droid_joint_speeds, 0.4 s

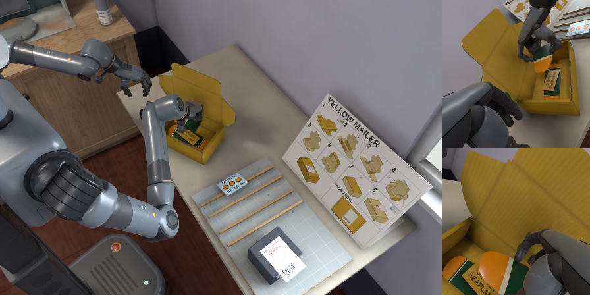R joints 23 20 -42 107 8 -78 39, 556 -25 963, 1 0 -100, 97 26 1, 31, tips 17 13 111, 27 78 111, 6 44 66, -13 41 59. L joints 20 77 -40 132 50 -49 28, 493 189 1004, 1 0 -100, -82 57 -1, 36, tips 16 -20 123, 26 -73 124, 6 -73 124, -15 -73 121. Torso joints 757. Base. Camera 21 -731 2019, 41 42 -81, 71 -70 0

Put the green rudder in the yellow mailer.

[0.01, -0.09, -0.10, -0.25, -0.10, 0.19, 0.06, 0.83, 0.000, 0.000, 0.000, 0.000, 0.000, 0.000, 0.000, 0.000, 0.000, 0.000, 0.000, 0.000, 0.00, 0.00, 0.00, 0.00, 0.00, 0.00, 0.00, 0.62, 0.000, 0.000, 0.000, 0.000, 0.000, 0.000, 0.000, 0.000, 0.000, 0.000, 0.000, 0.000, 0.000, 0.000, 0.000, 0.000]
